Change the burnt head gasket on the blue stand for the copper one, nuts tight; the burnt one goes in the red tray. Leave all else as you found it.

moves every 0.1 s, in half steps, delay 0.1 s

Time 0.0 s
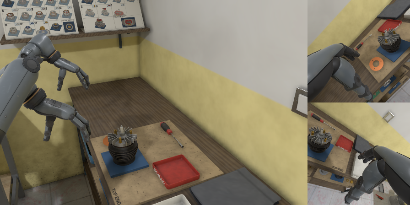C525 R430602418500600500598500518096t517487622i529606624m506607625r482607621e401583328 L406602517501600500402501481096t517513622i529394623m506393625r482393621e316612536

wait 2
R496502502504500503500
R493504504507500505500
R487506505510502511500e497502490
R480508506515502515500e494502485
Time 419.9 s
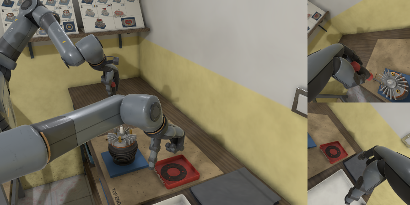C525 R505611402500600500569500573070t517487622i529605624m506543574r487540566e426556320 L454594488500600500465500406024t517472623i526431624m506433624r487460563e377525522

L501500497500616500500t501486496i499508498m500506498r500500497e416542572
L501500497499614498500r500500497
L497500499498612501500
L498500501498606501500r500499498e446534531
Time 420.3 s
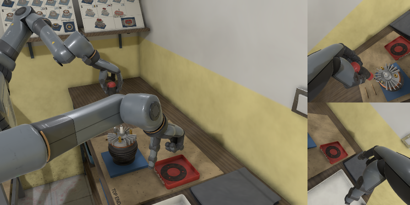C525 R505611402500600500569500573070t517487622i529605624m506543574r487540566e426556320 L454594488500600501407500463023t517472623i525431625m506433624r487460559e361534537

L501500502497598499500
L501500502497594499500
L503500501498594501500r500499499e513542520
L502500499498594501500e539568527
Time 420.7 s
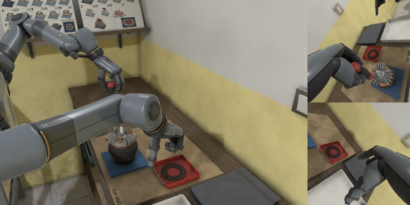C525 R505611402500600500569500573070t517487622i529605624m506543574r487540566e426556320 L453594488500600501407499537023t517472623i525431624m506433624r487459557e353540542

L500500500498598501500e557572522
L499500503498606501500
L500500500498612501500
L501500497498614501500e598534476
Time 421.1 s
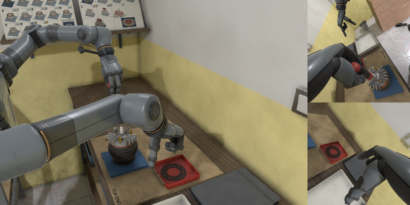C525 R505611403500600500569500573070t517487622i529605624m506543574r487540566e426556320 L454594488500600501456499590023t517472623i525431624m506433624r487458557e365553546

L501500497499588503500
L499500498499544503500
hold
hold
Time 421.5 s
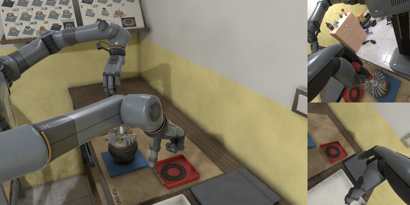C525 R505612402500600500569500573070t517487622i529605624m506543574r487540566e426556320 L454594488500600500515500599023t517472623i525431624m506433624r487458557e380558542

hold
hold
L504500498t501489498i500506499m500505499r500499500
L502500499502490499500t500496500i500502500m500502500r500499500
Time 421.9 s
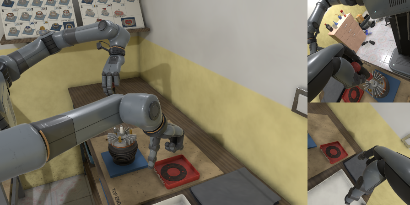C525 R505611403500600500569500573070t517487622i529605624m506543574r487540566e426556320 L453594488500600500516500599023t517472623i525431624m506433624r487458557e380558542

L500500500502454499500t500501500i500499500m500499500r500501500
L499500503502418499500i500499500m500499500r500501500e428472522
L497502504500400500500t500501500i500498500m500498500
L496500502500394500500t500502500i500497500m500498500
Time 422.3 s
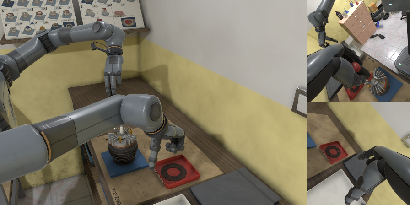C525 R505611402499600500569500573070t517487622i529605624m506543574r487540566e426556320 L454594488500600501484499599026t517474623i526430625m506432624r487458557e372556544

L497500499499396498500t500506500i500495500m500494500r500500502
L501500497501400497500t500506500r500501505
L501500497501404497500t500505500i500498500r500501505e463472495
L500498500499408498500r500501506
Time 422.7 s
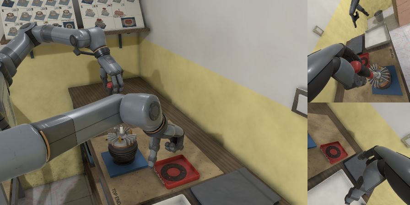C525 R505611402500600500569500573070t517487622i529605624m506543574r487540566e426556320 L454594488499600501420499560036t517479623i526426625m506427624r487459559e357549546

L500498500499404498500r500501505
L500500500502398499500r500500504e532474483
L501500497502394499500
L501500497502394499500r500500501
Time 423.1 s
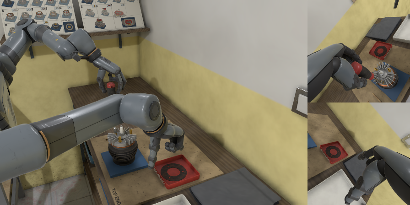C525 R505611403500600500569500573070t517487622i529605624m506543574r487540566e426556320 L454594488499600500400499492039t516481623i526425625m506425624r487460565e358544544

L502500499502394499500e582466454
L502500499503394501500
L500500500503392501500t500495500i499506500m500505500e584466436
L498500501503394501500t500489500i499511500m500510500e575466429
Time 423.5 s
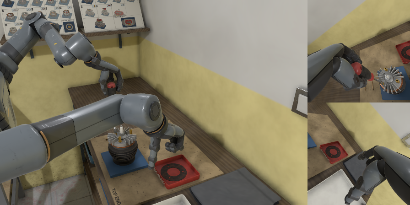C525 R505611402500600500569500573070t517487622i529605624m506543574r487540566e426556320 L454594488500600499436500423039t516481623i526425625m506425624r487460566e374537535

L499498498503418501500t501496500i500502500m500501500
L499498498501462502500t501492498i500503499m500502499r500500498
L498500501501514502500t502486496i500506497m500503498r500500497e490496503
L497500504500564500500i499508498r500500497
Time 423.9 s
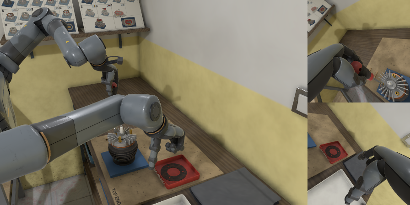C525 R505611402500600500569500573070t517487622i529605624m506543574r487540566e426556320 L454594488500600500487500401029t516475623i526429625m506430624r487460566e385533525

L496498502498594501500t501488497i499510498m500505499r500500497
L496498502498604501500i499511498r500500497e422526562
L498500501500608500500r500500497
L499500498500608500500t502487497i499511498r500500497
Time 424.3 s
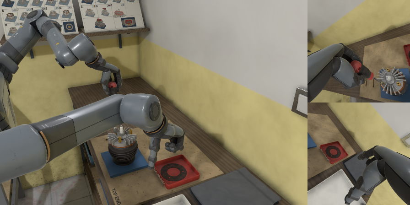C525 R505611402500600500569500573070t517487622i529605624m506543574r487540566e426556320 L454594488500600500433500425025t516473623i526429625m506434623r487460562e373536534

L499500498498606501500e422534541
L498500501498606501500r500499497
L498500501497604499500
L501500502497600499500
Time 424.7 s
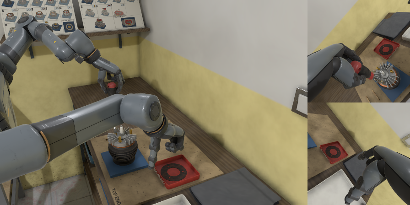C525 R505611402500600500569500573070t517487622i529605624m506543574r487540566e426556320 L454594488499600501400499495025t516473623i526430625m506434623r487459559e358543543

L503500501498596501500r500499499
L502500499498596501500e529538512
L502500499498600501500
L500500500498604501500
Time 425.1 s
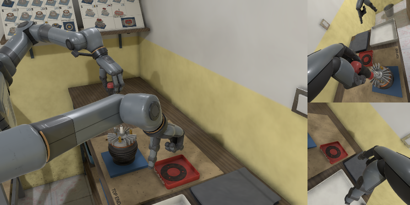C525 R505611402500600500569500573070t517487622i529605624m506543574r487540566e426556320 L454594488500600501422499563025t516474623i526430625m506435623r487458557e357550546

L499500498499608503500t501491498i499507498r500499500
L499500498499608503500t500497500i500502500m500501500r500499500
L499500498499596503500t500501500i500499500m500499500r500501500e586520470
L499500498499558503500t500501500i500498500m500498500r500501500
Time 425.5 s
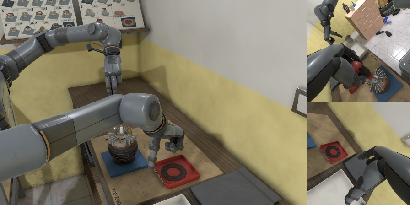C525 R505611402500600500569500573070t517487622i529605624m506543574r487540566e426556320 L454594488501600501489499599026t516474623i526430625m506435623r486457557e373558545

L499500498501510502500t500501500i500498500m500497500
L496500502501454502500t500502500i500498500m500497500
L495498503502414499500t500505500i500496500m500495501r500500502
L496498502502398499500m500495501r500501505e410466522
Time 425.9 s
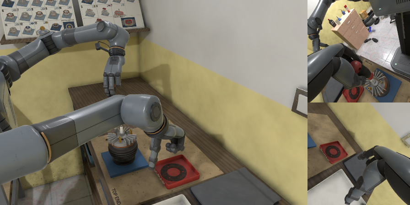C525 R505612402499600500569500573070t517487622i529605624m506543574r487540566e426556320 L454595488500600501500499600030t516476623i526427625m506432623r487458557e376558543

L498498501500394500500t501504500i500499500m500495501r500502506
L501500497499396498500r500501506
L501500497499400498500r500500505
L501498497499402498500
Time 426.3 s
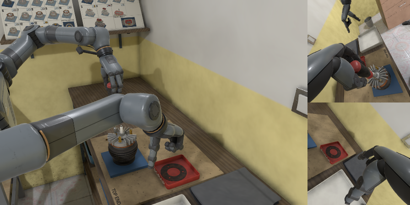C525 R505611403500600500569500573070t517487622i529605624m506543574r487540566e426556320 L454595488499600501431499572039t517481623i526425625m506426624r487460563e360552547

L500500500501402497500r500500502
L500500500501400497500e510476488
L499500498501396497500
L501498497502394499500
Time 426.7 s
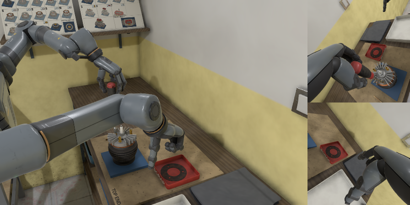C525 R505611403500600500569500573070t517487622i529605624m506543574r487540566e426556320 L454595488499600500400499507039t517481623i526425625m506425624r487460566e357547545

L503500496502394499500e576468464
L502498499502394499500
L500498500502392499500t500499500i500502500m500501500
L500500500503394501500t500494500i499507500m500506500e585468437
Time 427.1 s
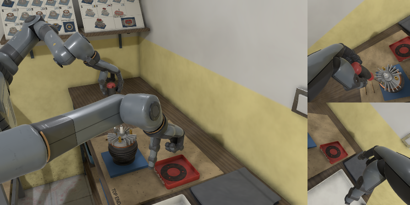C525 R505611402500600500569500573070t517487622i529605624m506543574r487540566e426556320 L454594488500600500425500434040t517481623i526425625m506425624r487460566e371541538

L499500498503396501500t500492500i499508500m500508500e569450421
L499500498503426501500t500495500i500502500m500502500e538448430
L499498498t501491498i500504499m500503499r500500497e509466461
L498498501501524502500t502486497i499507498m500504498e480488506
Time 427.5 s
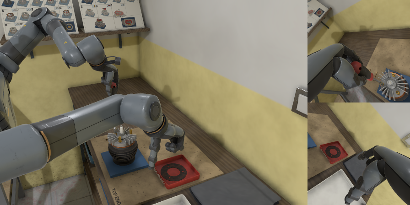C525 R505612402500600500569500573070t517487622i529605624m506543574r487540566e426556320 L454595488500600500485500401029t516476624i526430625m506432624r487460566e384532524

L497500504498572501500i499508498r500500497
L496500505498598501500t501487497i499511498m500505499r500500497
L497500504498606501500t501487497i499512497r500500497
L500500500500608500500r500500497
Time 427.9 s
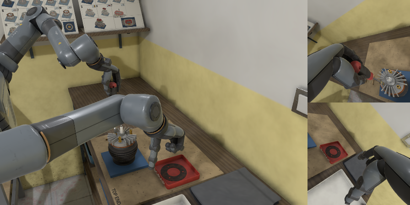C525 R505611402500600500569500573070t517487622i529605624m506543574r487540566e426556320 L454594488500600500446500416025t517474623i526429625m506434623r487460563e376533531

L501500497500608500500t502486497r500500497
L499500498498606501500
L498500501497606499500r500499498e436532529
L499500503497604499500
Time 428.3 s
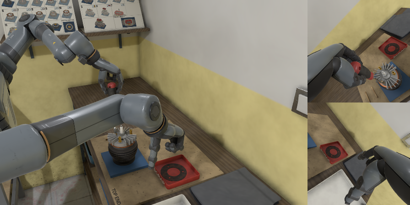C525 R505611402500600500569500573070t517487622i529605624m506543574r487540566e426556320 L454595488499600501402499479025t516474623i526430625m506435623r487460559e360541542

L501500502497598499500
L502500499498594501500t502485496r500499499
L502500499498596501500e532542513
L502500499498598501500
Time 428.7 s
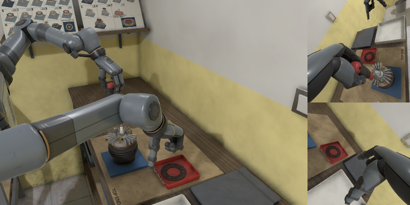C525 R505611402500600500569500573070t517487622i529605624m506543574r487540566e426556320 L454595488500600501414499551025t517474623i526431625m506435623r487458558e356546545

L500500500498602501500
L500500500498606501500
L500498500498606501500e590528478
L499498498499594503500
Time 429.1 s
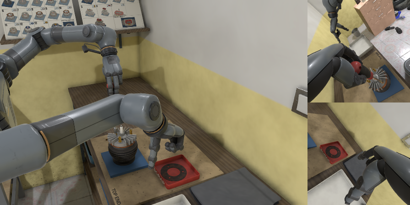C525 R505611403500600500569500573070t517487622i529605624m506543574r487540566e426556320 L454595488501600501472499596025t518474623i526430625m506435623r487458557e369556546

L499498498499556503500
L497498499500518500500
Lt497486496r500499499
hold
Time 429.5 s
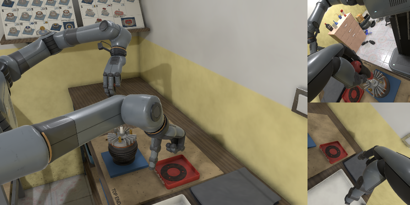C525 R505612402499600500569500573070t517487622i529605624m506543574r487540566e426556320 L454595488500600500515500599024t520474623i526430625m506436623r487458557e380559542

hold
hold
Lt498491498i499507499m500502500
L496498500500492500500t500498500i500502500m500501500
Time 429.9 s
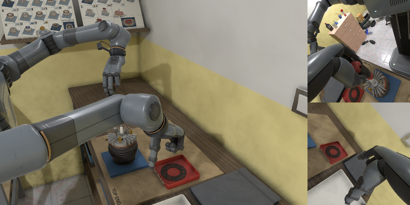C525 R505611402500600500569500573070t517487622i529605624m506543574r487540566e426556320 L454595488500600500515500599024t519474623i526430625m506435623r486457556e380559542

L496500500500450500500t500501500i500499500m500499500
L496500502503408501500t500501500i500499500m500498500e423474525
L496500502502388499500t500502500i500498500m500498500
L498500501501386497500t501502500i500498500m500497500e410454509
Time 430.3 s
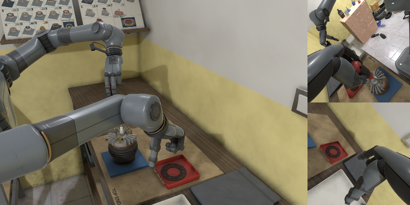C525 R505611402499600500569500573070t517487622i529605624m506543574r487540566e426556320 L454595488499600501479499598028t519476624i526429625m506434624r486457556e371556545

L499500498499394498500t500505500i500495500m500493500r500501503
L501498497499402498500t499505500i500497500r500501505
L502500499499406498500t498503500m500495501r500501505
L502500499501406497500r500501505e491474491
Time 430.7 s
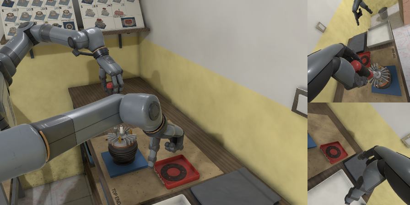C525 R505611402500600500569500573070t517487622i529605624m506543574r487540566e426556320 L453594488499600501416499554038t519480624i526424625m506427624r487458559e356548546

L500500500501404497500r500501505
L499500498502394499500r500501504
L501500497500386500500r500501503e567468469
L504500498502382499500
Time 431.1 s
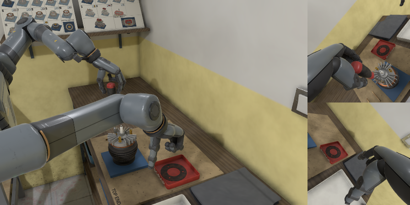C525 R504611403500600500569500573070t517487622i529605624m506543574r487540566e426556320 L453595488499600500401499483040t517481624i526424625m506425625r487459565e359543543

L502498499502380499500e591452436
L500500500503378501500e589450424
L499498498503380501500t499498500i500503500m500502500e584456415
L498500496503380501500t499493500i499507500m500508500e566440393
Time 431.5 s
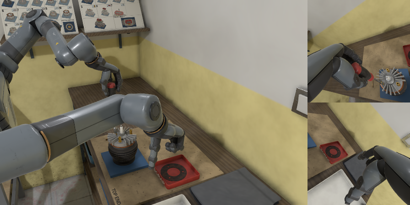C525 R505611402500600500569500573070t517487622i529605624m506543574r487540566e426556320 L454595488500600499451499413040t517481624i526424625m506425625r487460567e377534531

L497500499504384503500t500490500m500505500e545424370
L499496498503420501500t500495500i499507500m500506500e523442398
Lt500499499i500503499m500501499e505470450
Lt501494498i500506498m500504498r500500499
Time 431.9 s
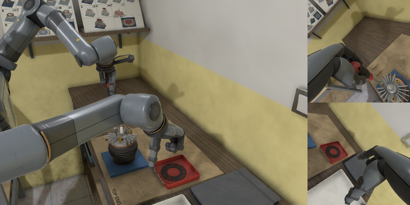C525 R505611402500600500569500573070t517487622i529605624m506543574r487540566e426556320 L454595488500600501526501403028t516475624i526430626m506432625r487460567e387521508

Lt502486497i499507498m500505498r500500497
Lt502484496i499508498m500506498
L500498500t503484496i499509498m500506498r500500497
L499498498500502500500t503483496i499511498m500508498r500500497
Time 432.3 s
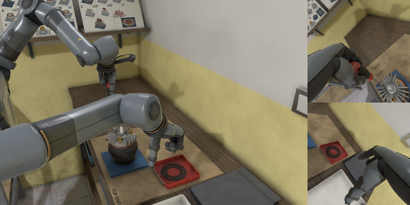C525 R505611403500600500569500573070t517487622i529605624m506543574r487540566e426556320 L454595488500600500528500404026t516475623i525431625m506433624r487460564e386520507

L500498500500530500500t505471490i499517495m500513495r500500497
L498498501500566500500t506462483i498522492m500518492r500500497
L496498502498586501500t505465485i498520493m500515493r500500497e448496548
L496498502498590501500t504461483i498523492m500518492
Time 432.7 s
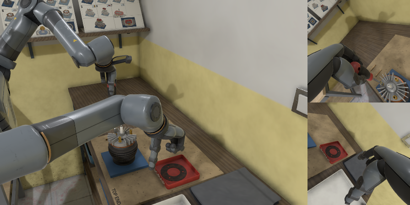C525 R505612402499600500569500573070t517487622i529605624m506543574r487540566e426556320 L454595488500600501504501400023t517474623i525432625m506435624r487460561e383520511

L498498501499582498500r500499498
L503498501499570498500
L503498501500564500500t498461483m500516493r500499499e453516543
L501498502500560500500
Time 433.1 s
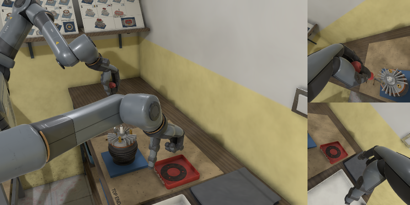C525 R505611402500600500569500573070t517487622i529605624m506543574r487540566e426556320 L454595488500600501447500415023t523473623i525432625m506437624r487459558e372521522

L501498502497548499500t496461482r500499499
L501500502497534499500
L503500501499526498500
L503498501500522500500
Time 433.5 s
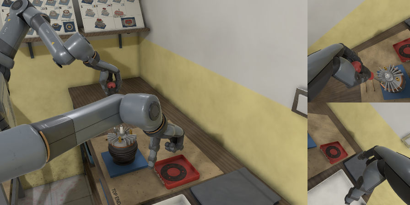C525 R505611402500600500569500573070t517487622i529605624m506543574r487540566e426556320 L453594488500600501422500438022t523473623i525432625m506437624r487458557e365525529

L503498501498522501500t494461482r500499500
L503500501497524499500
L503500501497524499500e481506512
L503500501498522501500t492461482
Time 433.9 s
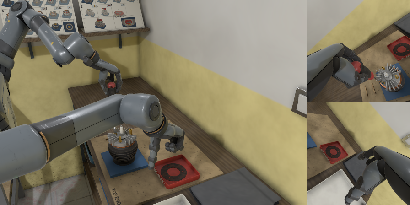C525 R505611402500600500569500573070t517487622i529605624m506543574r487540566e426556320 L453594488500600501413501450022t523473623i525432625m506437624r486457557e362527532

L503500501498522501500
L502500499500498500500
hold
Lt492461482
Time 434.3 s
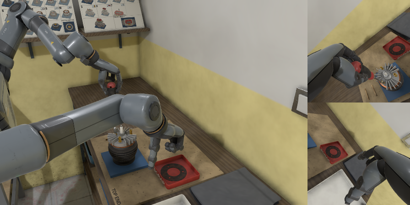C525 R505611402500600500569500573070t517487622i529605624m506543574r487540566e426556320 L453594488500600501410501456022t522473623i525432625m506437624r486457557e361527533

hold
hold
L504500503496476500500t495468487i499519494m500513494
L504502503496454500500t496487497i500507499m500505498
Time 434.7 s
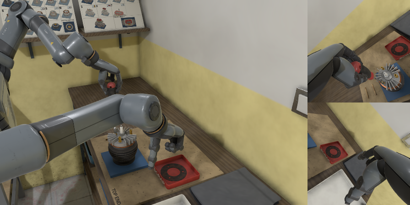C525 R505611402500600500569500573070t517487622i529605624m506543574r487540566e426556320 L453594488500600502411501454023t521473623i525432625m506436624r486457557e361527532

R502500499 L503502501498466501500t501500500i500499500m500501500
Lt503501500m500499500
L499500503498500501500t503501500i500498500m500499500
L497500504t501501500i500498500m500498500e496496497
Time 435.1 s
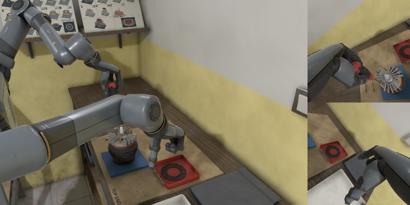C525 R505611402500600500569500573070t517487622i529605624m506543574r487540566e426556320 L454595488500600500425500434027t520476624i526430625m506435625r486457557e366525529

Lt500504500i500495500m500495500r500500501
Lt498510499i501490499m500488499r500501505
Lt497507500i501493500m500490500
Li500498500m500494500r500501505
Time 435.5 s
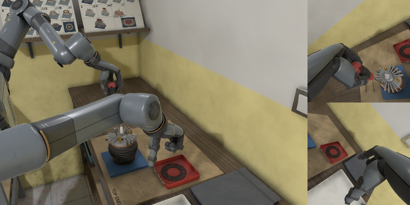C525 R505611402500600500569500573070t517487622i529605624m506543574r487540566e426556320 L454595488500600499424499435037t520480624i526425625m506428624r487457558e365524528

Lt498500500r500501505
L498502501r500501504
Lr500501503
Lt499500500
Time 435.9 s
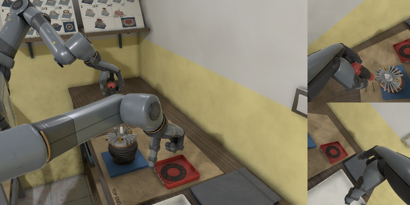C525 R505611402500600500569500573070t517487622i529605624m506543574r487540566e426556320 L454595488500600499424499435045t518484624i526422625m506423624r487459565e365524528

L500500500
hold
hold
L503500501
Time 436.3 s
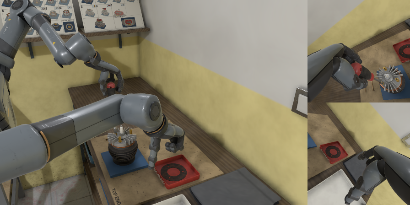C525 R505611402500600500569500573070t517487622i529605624m506543574r487540566e426556320 L454595488500600499424499435045t517484623i526422625m506423624r487460566e365524528

Lt500494500i499507499m500505500
Lt500489500i499512499m500511500
Lt500488500i499512500m500511500
Lt500499500i500501500m500501500
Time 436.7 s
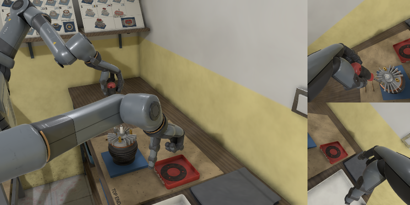C525 R505611402500600500569500573070t517487622i529605624m506543574r487540566e426556320 L454595488500600499424499435034t517479624i526429624m506428624r487460566e366524528

Lt501495498i500502499m500500499r500500499
L500500500t502488497i500505498m500502498r500500497
Lt502486496i499507498m500505498
Lt501487497i499509498m500505499r500500497
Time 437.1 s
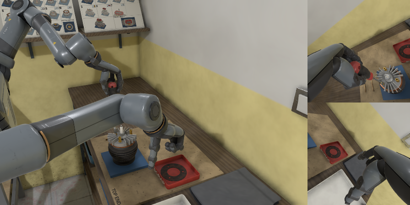C525 R505611402500600500569500573070t517487622i529605624m506543574r487540566e426556320 L454595488500600499424499435026t517474623i526430624m506432623r487460564e366524528

L500498500500502500500i499510498m500505499r500500497
L500498500500508500500t501493499i499508499m500502500r500500497
Lr500500497
L498500501500496500500i499507499r500500497
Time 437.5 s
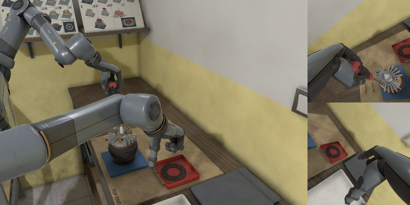C525 R505611402500600500569500573070t517487622i529605624m506543574r487540566e426556320 L455595488500600499422499437026t517475623i526431625m506433624r487459561e365525529

L498498501500492500500t501491498
L500492500r500499498
L501484497
L499476498
